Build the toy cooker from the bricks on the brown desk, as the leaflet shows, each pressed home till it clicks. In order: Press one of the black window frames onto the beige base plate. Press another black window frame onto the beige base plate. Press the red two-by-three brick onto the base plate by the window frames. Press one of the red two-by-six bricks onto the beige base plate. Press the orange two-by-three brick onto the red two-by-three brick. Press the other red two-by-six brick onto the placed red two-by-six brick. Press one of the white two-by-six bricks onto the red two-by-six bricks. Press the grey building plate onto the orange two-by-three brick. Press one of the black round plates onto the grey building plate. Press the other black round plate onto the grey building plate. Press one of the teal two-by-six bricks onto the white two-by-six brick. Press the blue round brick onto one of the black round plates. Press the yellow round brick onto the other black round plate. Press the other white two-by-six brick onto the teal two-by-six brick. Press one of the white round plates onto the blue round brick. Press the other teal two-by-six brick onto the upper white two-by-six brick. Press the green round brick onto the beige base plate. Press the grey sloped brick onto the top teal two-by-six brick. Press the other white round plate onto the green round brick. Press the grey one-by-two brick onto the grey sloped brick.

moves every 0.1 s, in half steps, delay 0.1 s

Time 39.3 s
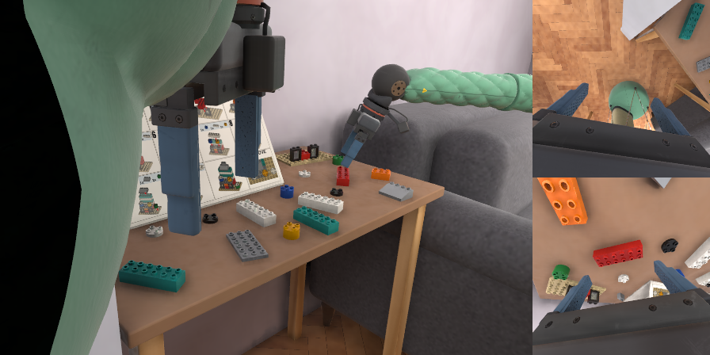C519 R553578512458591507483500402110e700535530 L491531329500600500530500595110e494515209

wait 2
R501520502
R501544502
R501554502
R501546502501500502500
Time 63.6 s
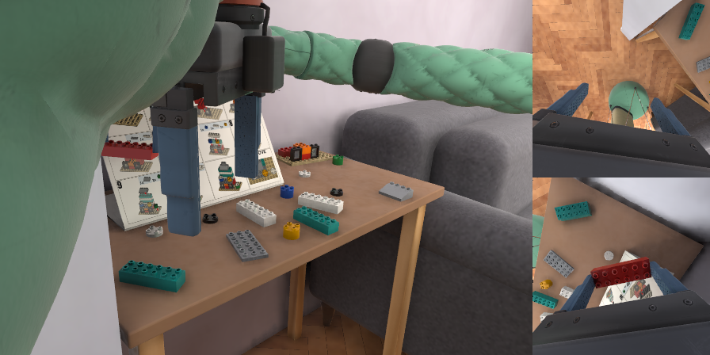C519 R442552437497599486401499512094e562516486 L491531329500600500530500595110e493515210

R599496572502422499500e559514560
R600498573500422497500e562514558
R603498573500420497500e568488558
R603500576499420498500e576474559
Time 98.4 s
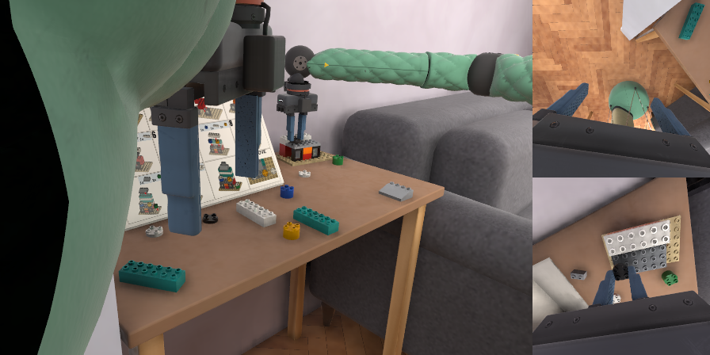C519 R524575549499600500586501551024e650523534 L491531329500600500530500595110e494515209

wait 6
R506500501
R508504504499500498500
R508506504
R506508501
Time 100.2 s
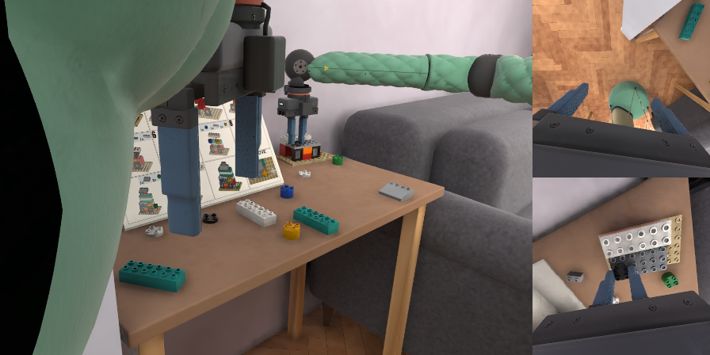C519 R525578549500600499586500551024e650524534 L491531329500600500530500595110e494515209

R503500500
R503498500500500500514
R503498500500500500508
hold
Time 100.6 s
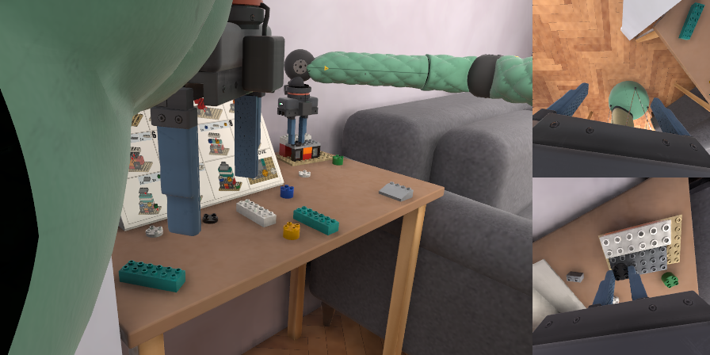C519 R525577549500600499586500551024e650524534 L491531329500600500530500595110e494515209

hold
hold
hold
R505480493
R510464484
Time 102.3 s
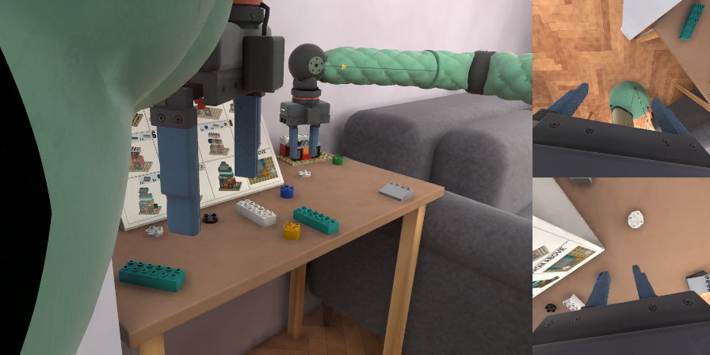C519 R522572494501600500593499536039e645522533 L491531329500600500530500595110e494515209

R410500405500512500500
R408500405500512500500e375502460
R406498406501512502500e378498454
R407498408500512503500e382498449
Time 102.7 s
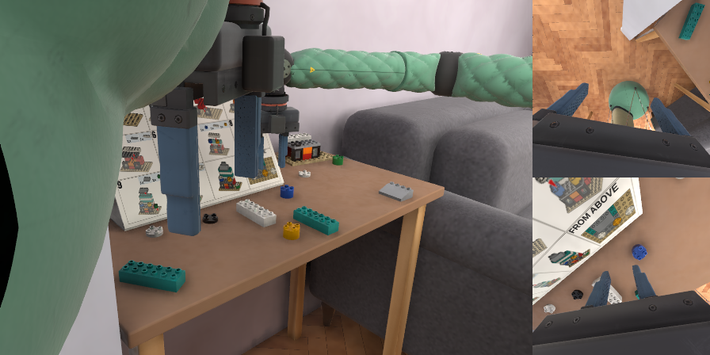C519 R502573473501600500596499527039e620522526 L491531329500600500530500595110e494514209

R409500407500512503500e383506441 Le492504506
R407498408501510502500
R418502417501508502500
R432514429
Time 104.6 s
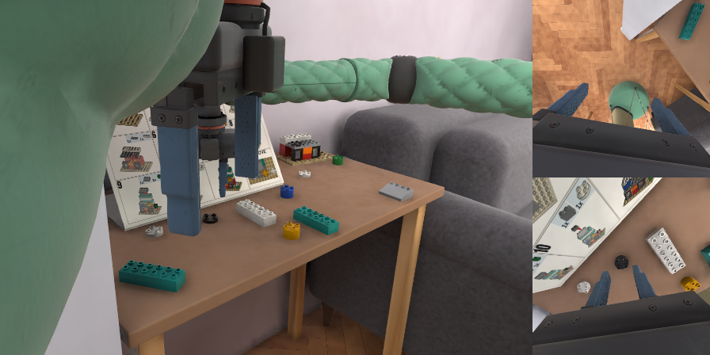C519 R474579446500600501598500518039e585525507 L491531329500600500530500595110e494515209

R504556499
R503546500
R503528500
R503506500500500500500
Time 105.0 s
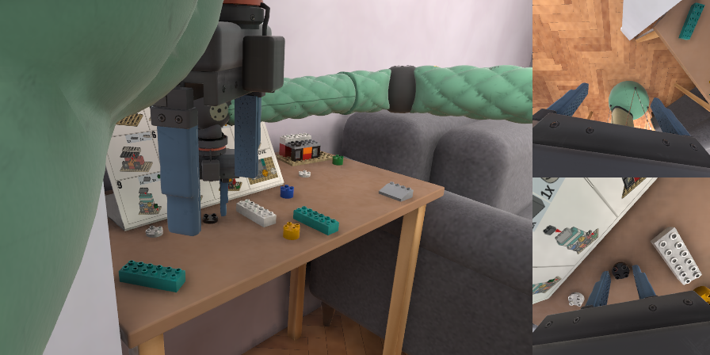C519 R474590446500600500598500518039e585530507 L491531329500600500530500595110e494515209

hold
hold
R502498499500500500460
hold
hold
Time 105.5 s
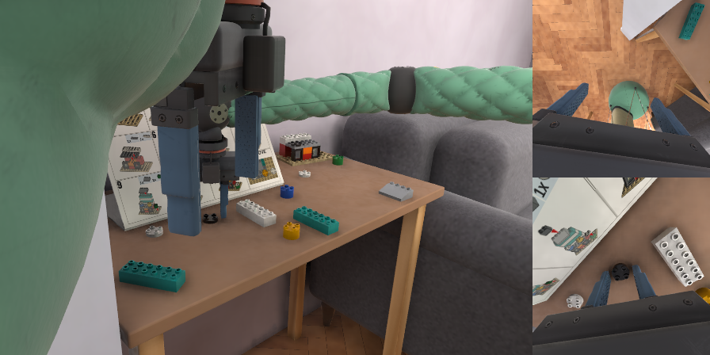C519 R474590446500600500598500518039e585531507 L491531329500600500530500595110e494515209

R503496500
hold
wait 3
R503494500
R508478504
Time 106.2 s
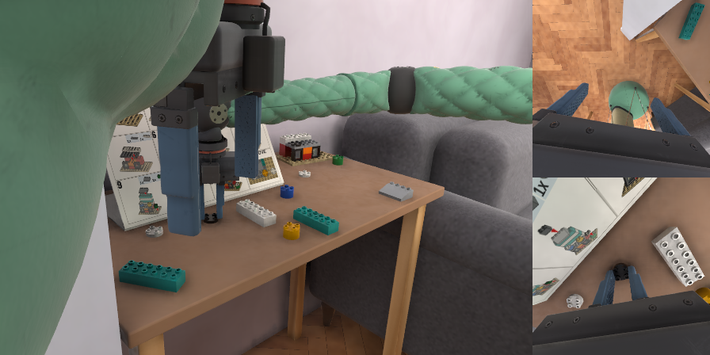C519 R474590445500600500598500518024e585531507 L491531329500600500530500595110e494515209

R516462510500502500500
R545454528500506500500
R576456546500514500500
R599464562500524500500
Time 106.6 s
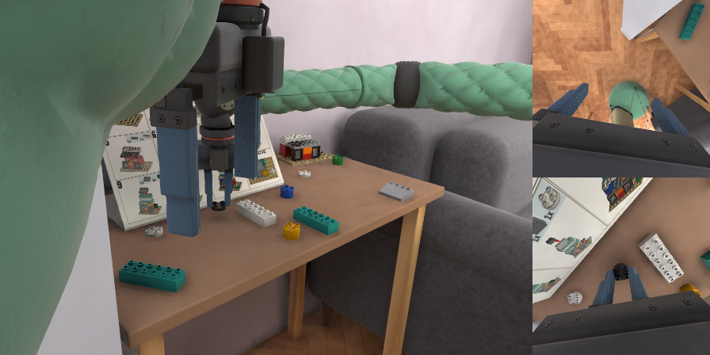C519 R480583449500600500599500515024e589528510 L491531329501600500530500595110e494515209

R607474568499532498500
R600480576499536498500
R590480586499536498500
R581482597500538500500
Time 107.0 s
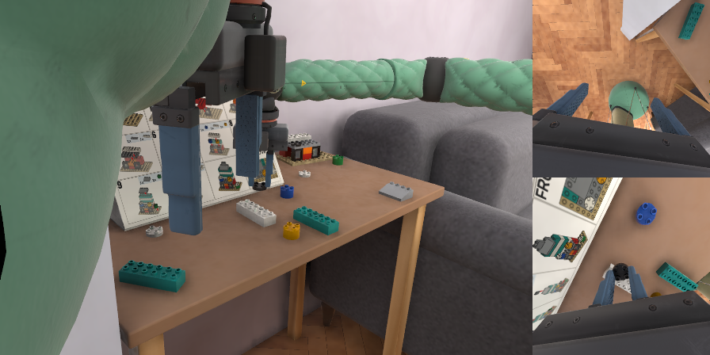C519 R501578464500600500600500492024e610526522 L491531329500600500530500595110e494515209

R574484607500540500500e597490534
R566486614502540499500
R558486620500538497500
R551488621500538500500
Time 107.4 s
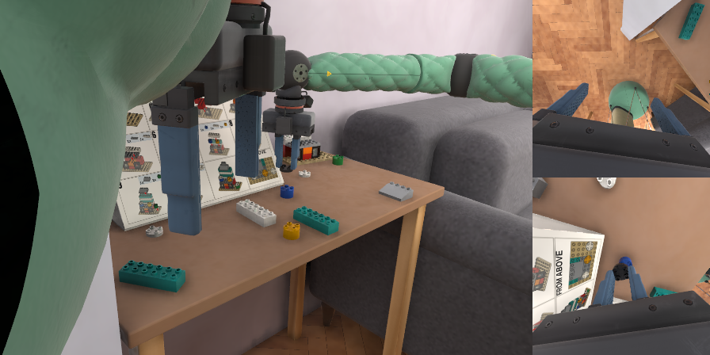C519 R515575487500600500593500464024e632524530 L491531329500600500530500595110e494514209

R546486627500540500500
R544486624500538500500
R542488625500538500500
R541488624503538500500e545492505 Le492504506
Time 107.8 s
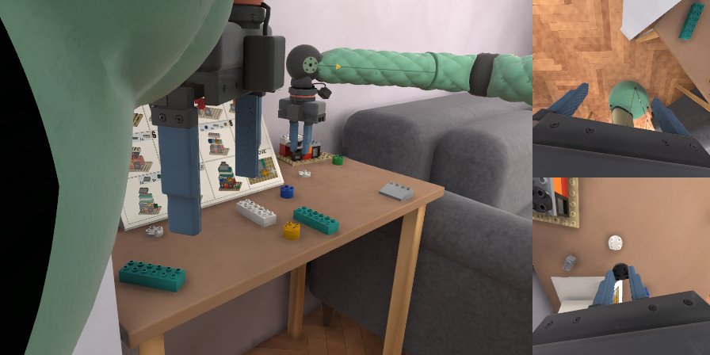C519 R525573513500600499580499439024e648523533 L491531329500600500530500595110e494514209

R541488627503540500500e539490504
R541488627500538500500
R541492621500534500500
R539496615502524499500
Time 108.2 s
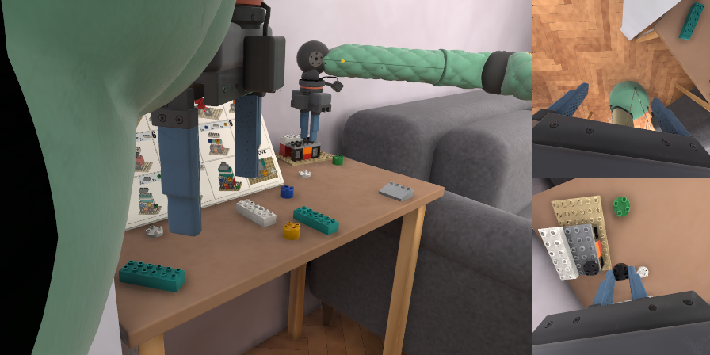C519 R533571540500600499560499420024e658522534 L491531329500600500530500595110e494515209

R534502596503514500500
R522514562
R510522528501502502500
R505518509
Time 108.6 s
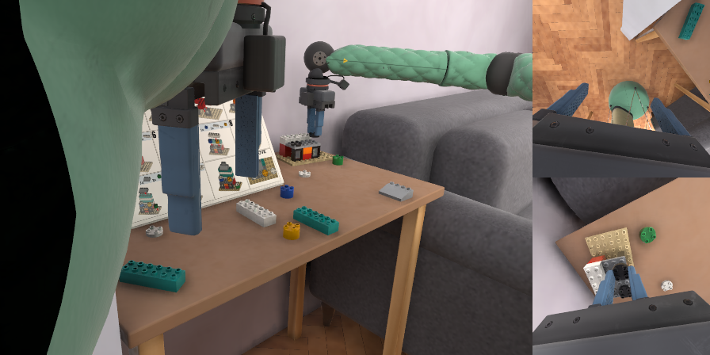C519 R539573557500600500552500414024e663522535 L491531329500600500530500595110e494515209

hold
R502496499500500500500
hold
hold
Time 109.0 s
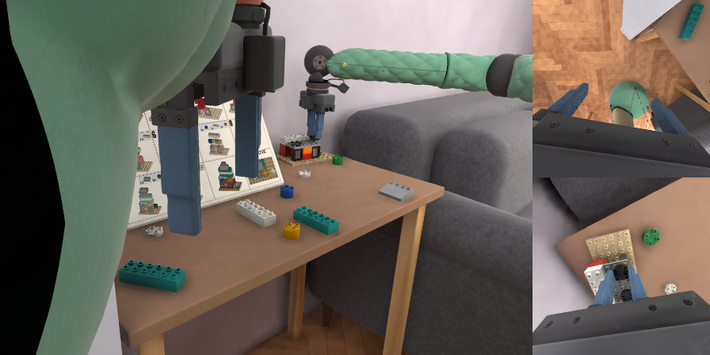C519 R539575558500600500551500414024e664523535 L491531329500600500530500595110e494515209

hold
hold
hold
R502498499
hold
R502498499
R502498499
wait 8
R501502502
R500504500
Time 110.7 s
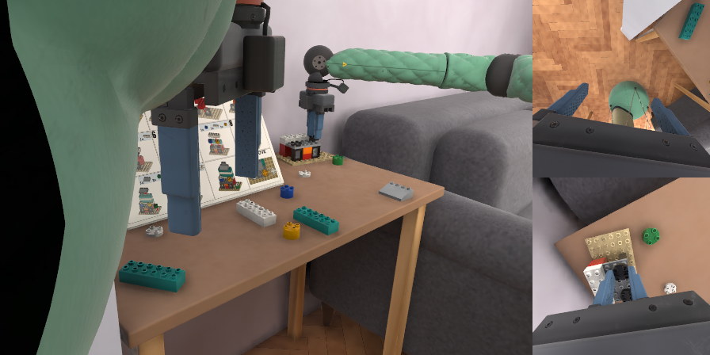C519 R538575557500600500551500414024e663523535 L491531329500600500530500595110e494515209

R500506500
R502506499
R503510500
R503512500
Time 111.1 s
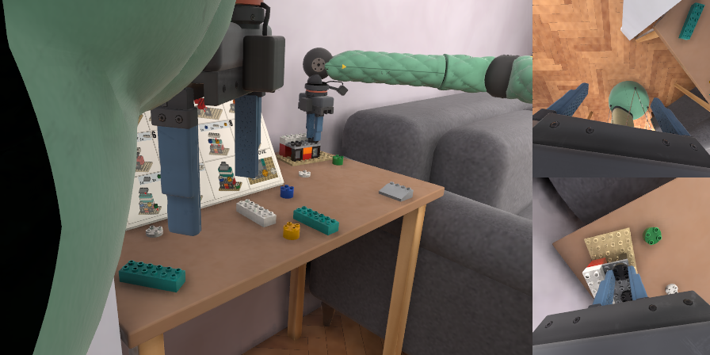C519 R538577557500600500551500414024e663524535 L491531329500600500530500595110e494515209

R504514502
R504516502
hold
hold
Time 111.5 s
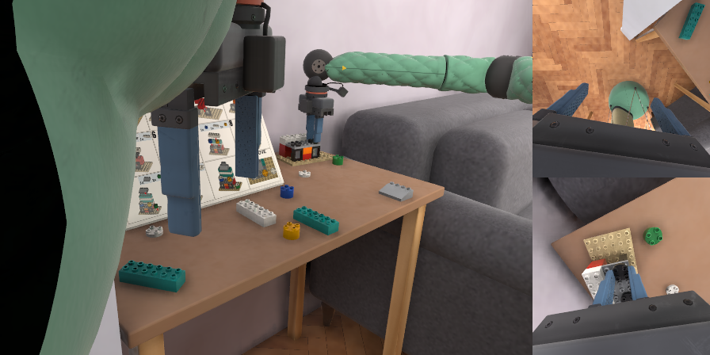C519 R538577557500600500552500414024e663525534 L491531329500600500530500595110e494515209

R503504500
R503500500500500500514
R503498500500500500508
hold
hold
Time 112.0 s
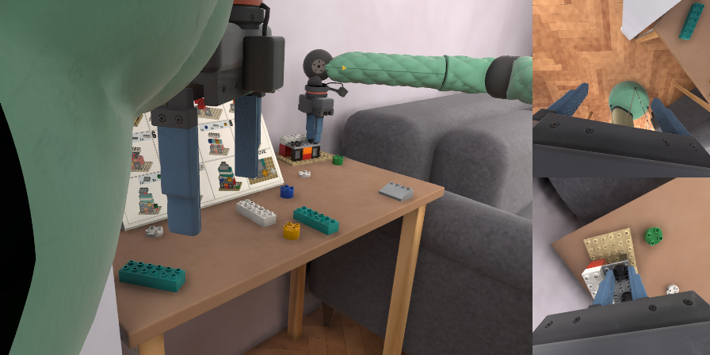C519 R538578557500600500552500414032e663525534 L491531329501600500530500595110e494515209

hold
hold
hold
hold
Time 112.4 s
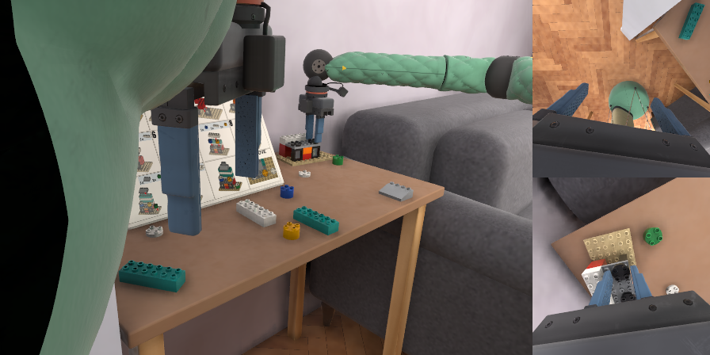C519 R538577557500600500552500414032e663524535 L491531329500600500530500595110e494515209

R502480499
R502462493
R499456467e490482500
R497466438500498500540e490484500
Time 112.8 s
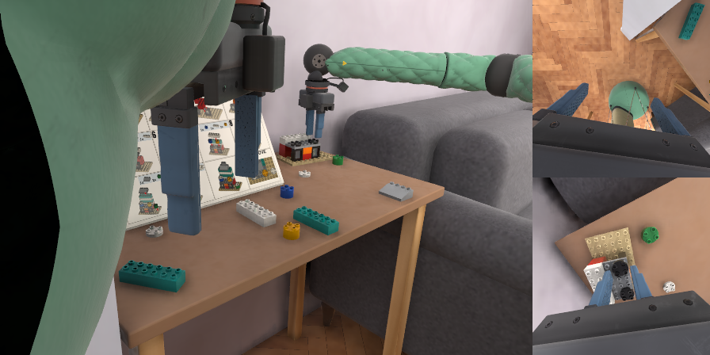C519 R538573556500600500551500414032e663523535 L491531329500600500530500595110e494515209

R493478408500496500540
R491490387500496500540
R491498374500494500540
R491502371500494500540
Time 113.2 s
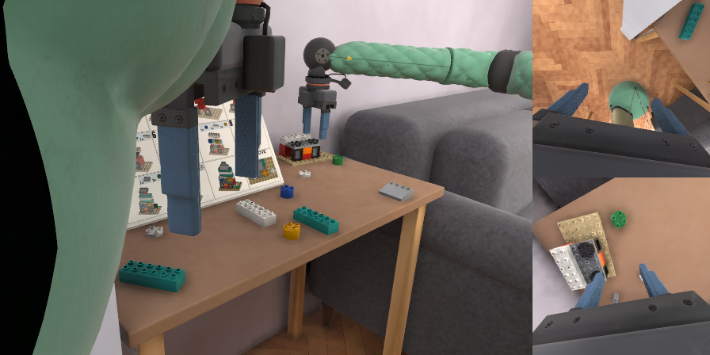C519 R536569536500600501554501416073e663521535 L491531329500600500530500595110e494515209

R490502369498494501529
R489502372497494500500e459504497
R491504371499494498500e451502496
R491504371500494500500e451502496
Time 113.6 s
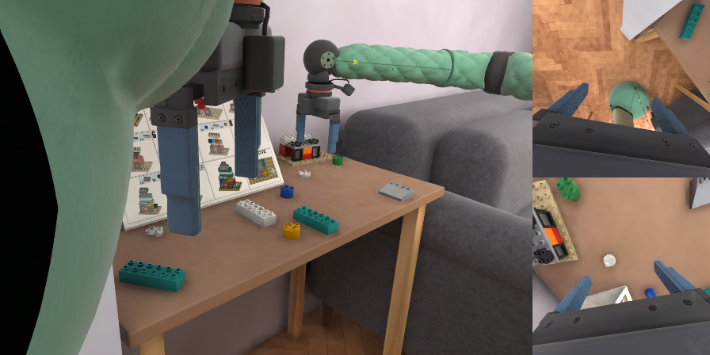C519 R534570509500600500557500418110e658522534 L491531329500600500530500595110e494515209

R490506369498494501500
R489498372497494500500
R491500371497492500500
R491502374500494500500
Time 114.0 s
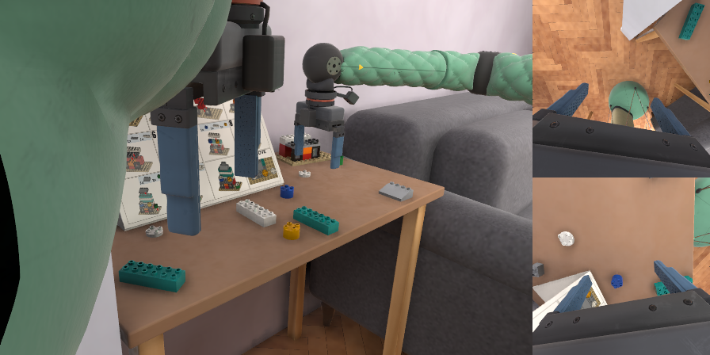C519 R531571482500600500561500421110e648522533 L491531329500600500530500595110e494515209

R491502374500494500500e421502485
R492504375500494500500 Le497498505
R492508383497496500500
R492514401497498500500
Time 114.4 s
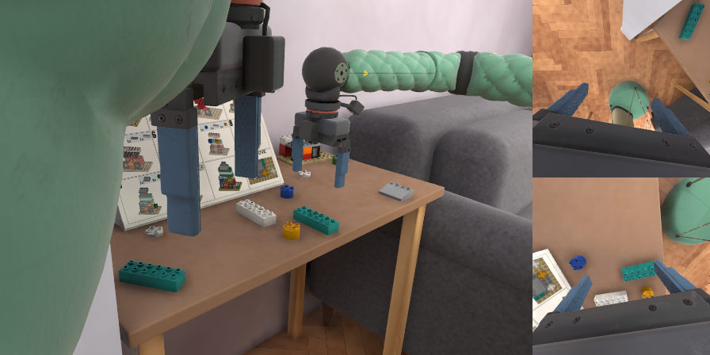C519 R529572455500600501564501424110e632522530 L491531329501600500530500595110e494515209

R496526434
R499528467500498500500
R502518490
hold
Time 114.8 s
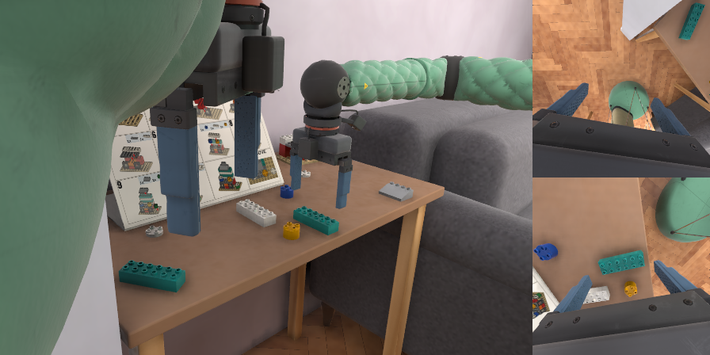C519 R527578443501600500565500424110e622525527 L491531329500600500530500595110e494515209

R503498500
hold
R502500499
R501510502
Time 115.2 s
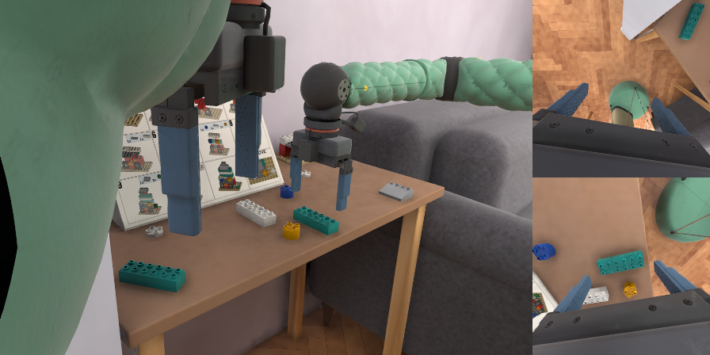C519 R527578443500600500565500424110e621526527 L491531329500600500530500595110e494515209

R501524502
R501538502
R500544500500500503500
R503538500
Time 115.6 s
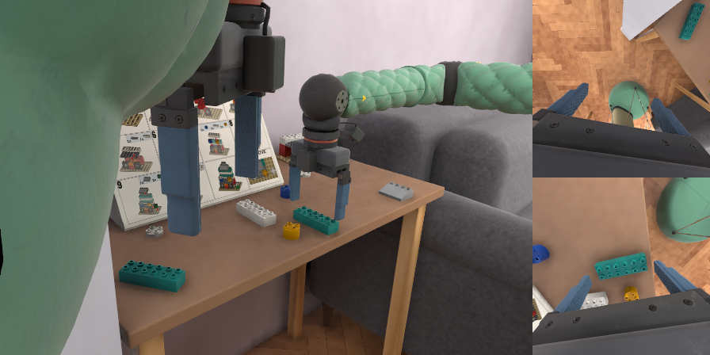C519 R527585443500600500565500424110e621529527 L491531329500600500530500595110e494515209

R503526500
R503514500500500500500
hold
hold
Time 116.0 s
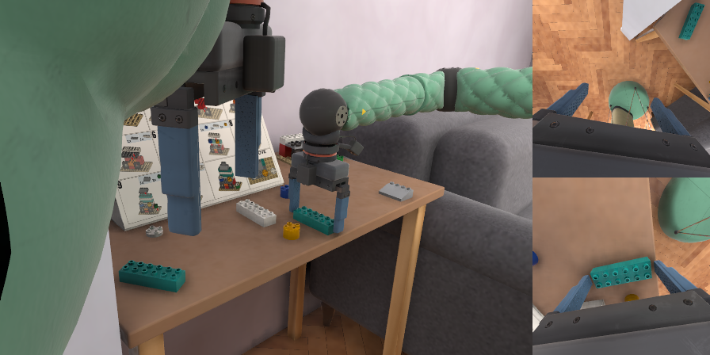C519 R527590443500600500565500424110e622532527 L491531329500600500530500595110e494515209

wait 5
R503496500500500500460
R503496500500500500460
R503498500500500500460
R503498500500500500460
R503498500500500500490
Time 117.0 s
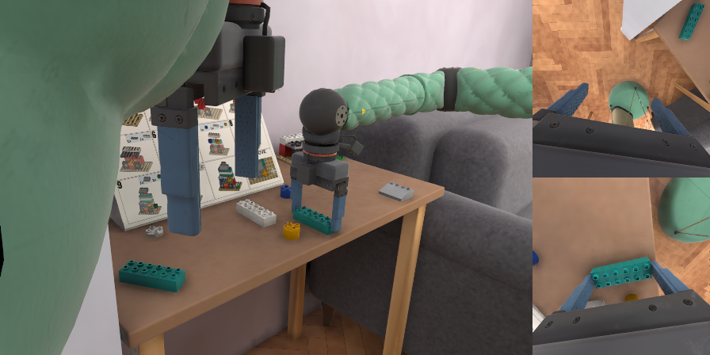C519 R527590444500600500565500424095e622532527 L491531329500600500530500595110e494515209

R503498500500500500490
R503498500500500500490
hold
R501486502
R503464503
R502442519500496500500
R501432540500488500500
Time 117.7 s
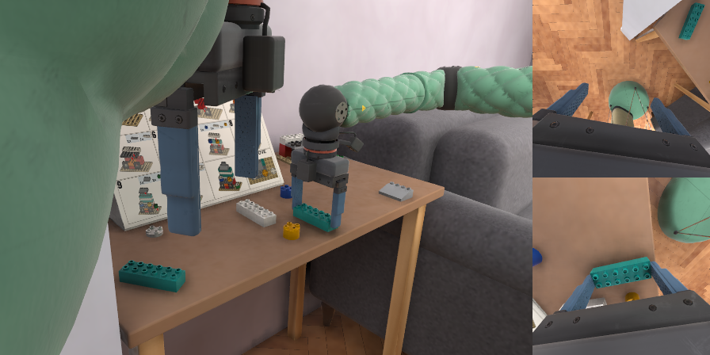C519 R527587444500600500565500424094e622531527 L491531329500600500530500595110e494515209

R501434568500478500500
R500442595500468500500
R501458615500460500500e557476516
R499470629500454500500e562484517
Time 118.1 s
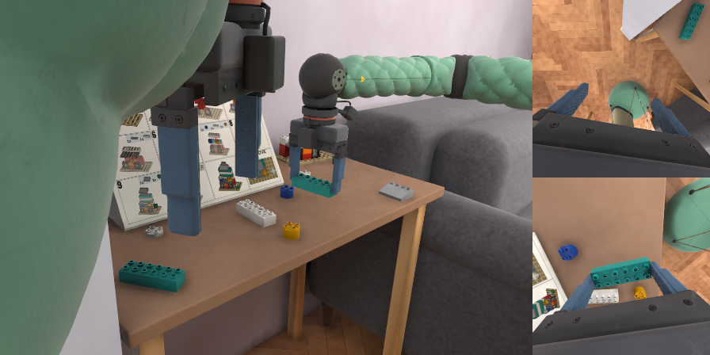C519 R527574457500600500576500435094e630524530 L491531329500600500530500595110e494515209

R500476636500450500500e557492513
R500486636500448500500e546496509
R500486639501448502500
R501486641501448502500
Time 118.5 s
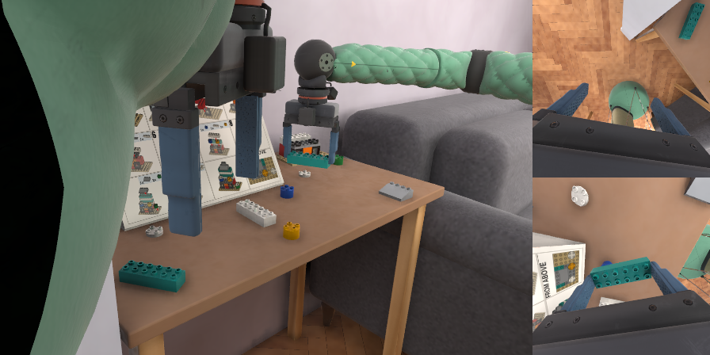C519 R526569485500600499594499465094e643521533 L491531329500600500530500595110e494514209

R499486639501450502500
R499488639503450500500
R499488639503448500500
R500490636501450502500
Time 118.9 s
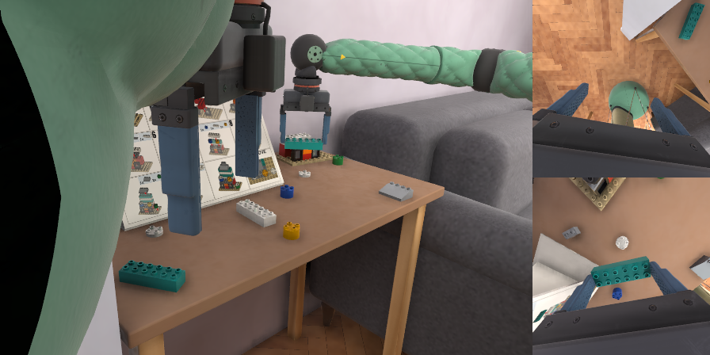C519 R526567514500600499600500502094e651520534 L491531329500600500530500595110e494515209

R500488639501450502500
R500490636503450500500e482494499
R499496629503456500500e473490496
R500506621501468502500
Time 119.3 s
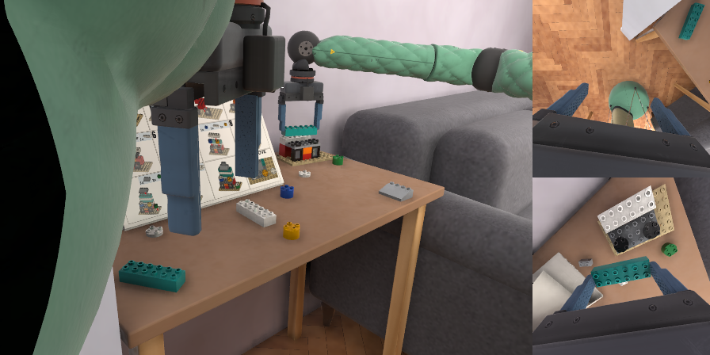C519 R526565543500600499593500537094e652519534 L491531329500600500530500595110e494514209

R500520592501482502500
R500530554
R499530518502498499500
hold
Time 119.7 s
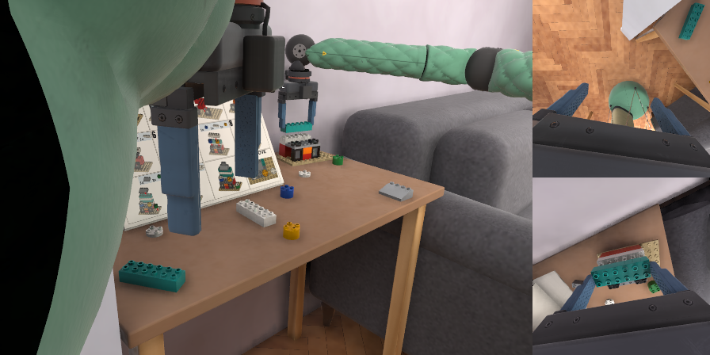C519 R525569563500600499586501552094e649520533 L491531329500600500530500595110e494514209

R502500499
hold
hold
hold
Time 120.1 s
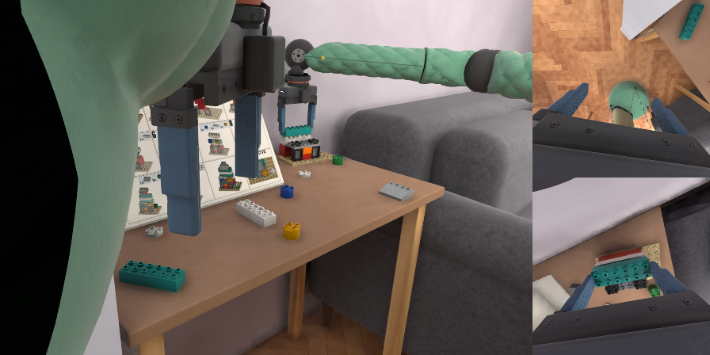C519 R525571564500600500586500552094e648521533 L491531329500600500530500595110e495514208

hold
hold
R502498499
hold
R502498499
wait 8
R503492500501500502500
R503488500
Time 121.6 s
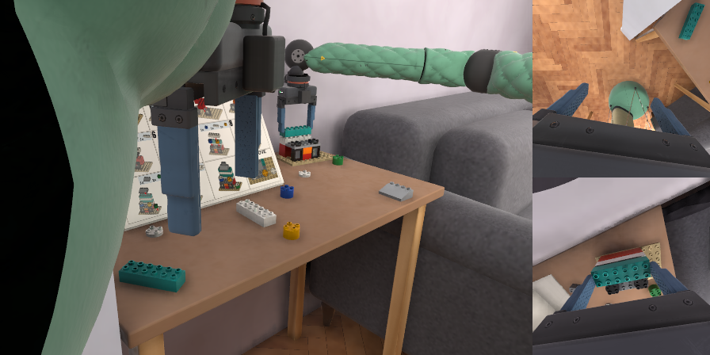C519 R525571563500600500586500552094e648521533 L491531329500600500530500595110e495514209

hold
hold
hold
hold
hold
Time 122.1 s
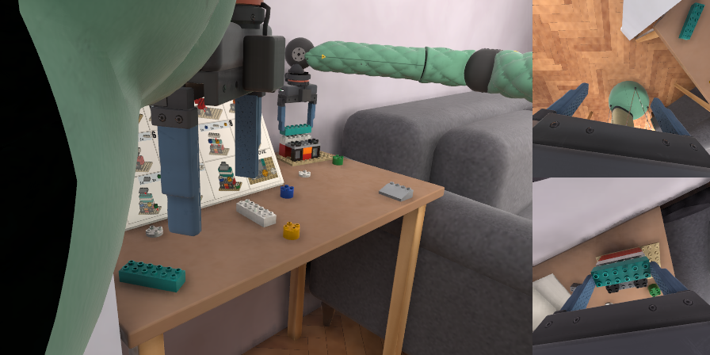C519 R525570563500600500586500552094e648520533 L491531329500600500530500595110e495514209

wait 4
R503500500
R504504499
R504506499
R503508500
R503514500500498500500
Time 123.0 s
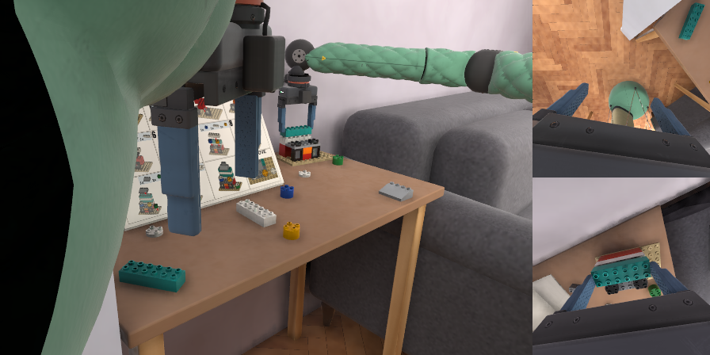C519 R525571563500600500586500552094e649521533 L491531329500600500530500595110e495514209

R503522500
R504530502499500498500
R504538502
R506538501497498497500
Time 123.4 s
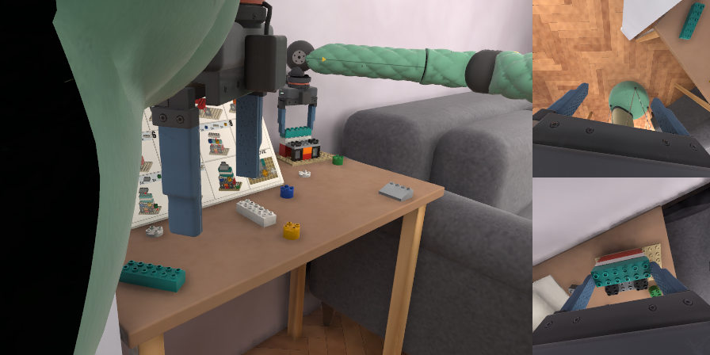C519 R525572563500600501586500552094e648521533 L491531328500600500530500595110e494514209

hold
hold
hold
R504518502499500498500
R503508500500500500500
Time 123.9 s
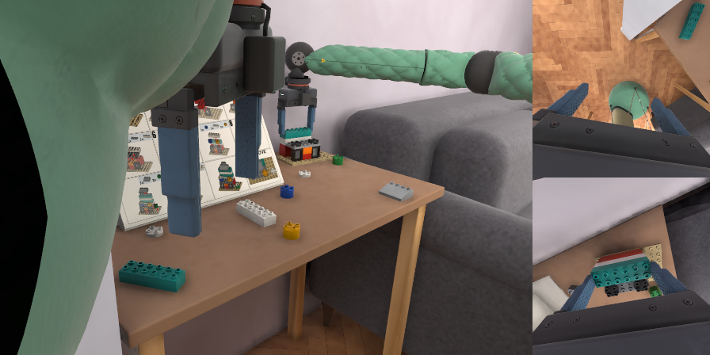C519 R525573563500600500585500552094e648522533 L491531329500600500530500595110e494515209

R503502500
R504498499501500502514
R504498499501500502509
hold
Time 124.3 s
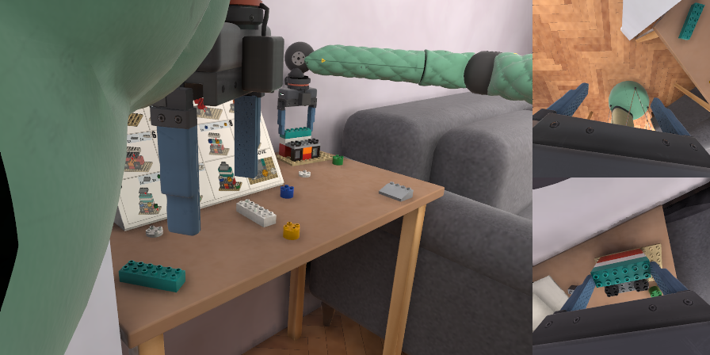C519 R525573564500600500586500552096e648522533 L491531329501600500530500595110e494515209

hold
hold
hold
hold
R502476499
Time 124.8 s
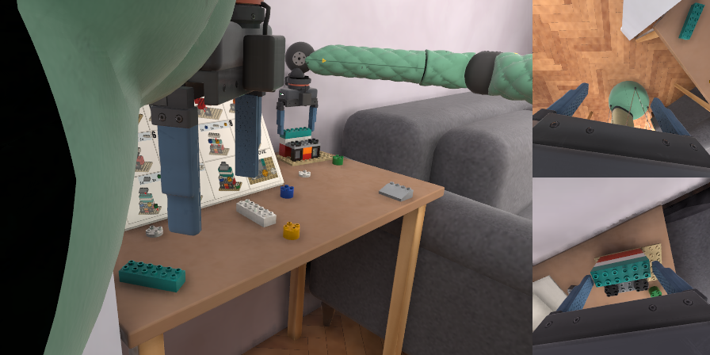C519 R525573563499600500585500552103e649522534 L491531329500600500530500595110e495514209

R502454496
R499440480500498500500
R497444458500496500460
R493454431500494500460
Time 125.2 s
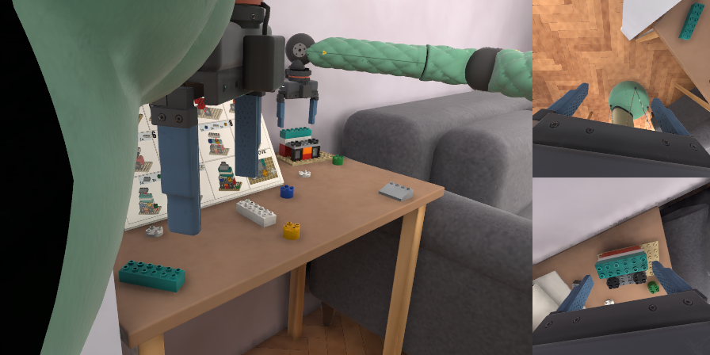C519 R525566562500600500585500552103e649519533 L491531329500600500530500595110e495514208

R491464407500492500460
R488476386499488498460
R486484375497486500470e482494497
R486490365498486501500 Le489504509
